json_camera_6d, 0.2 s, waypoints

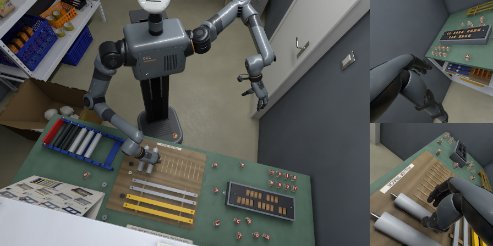R -195 211 1109, -15 40 90, 96 26 5, 35, tips 17 21 124, 26 72 125, 6 72 125, -13 40 67. L 372 -121 1044, -9 43 90, -69 -68 25, 96, tips 17 13 122, 29 -106 123, 6 -107 125, -18 -107 121. Base. Camera 1178, 9 -43 -90
{"right": {"position": [-0.195, 0.211, 1.109], "rotation": [0.217, -0.877, 0.428, 0.964, 0.262, 0.048], "gripper": 0.035, "thumb": [0.017, 0.021, 0.124], "index": [0.026, 0.072, 0.125], "middle": [0.006, 0.072, 0.125], "ring": [-0.013, 0.040, 0.067]}, "left": {"position": [0.372, -0.121, 1.044], "rotation": [-0.720, 0.594, -0.358, -0.688, -0.680, 0.253], "gripper": 0.096, "thumb": [0.017, 0.013, 0.122], "index": [0.029, -0.106, 0.123], "middle": [0.006, -0.107, 0.125], "ring": [-0.018, -0.107, 0.121]}, "base": [0.000, 0.000, 0.000]}

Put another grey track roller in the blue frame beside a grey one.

{"right": {"position": [-0.197, 0.218, 1.124], "rotation": [0.216, -0.874, 0.435, 0.965, 0.259, 0.040], "gripper": 0.035, "thumb": [0.017, 0.021, 0.123], "index": [0.026, 0.072, 0.125], "middle": [0.006, 0.072, 0.125], "ring": [-0.013, 0.040, 0.066]}, "left": {"position": [0.371, -0.121, 1.044], "rotation": [-0.720, 0.594, -0.358, -0.687, -0.681, 0.254], "gripper": 0.096, "thumb": [0.017, 0.013, 0.122], "index": [0.029, -0.106, 0.123], "middle": [0.006, -0.107, 0.125], "ring": [-0.018, -0.107, 0.121]}, "base": [0.000, 0.000, 0.000]}
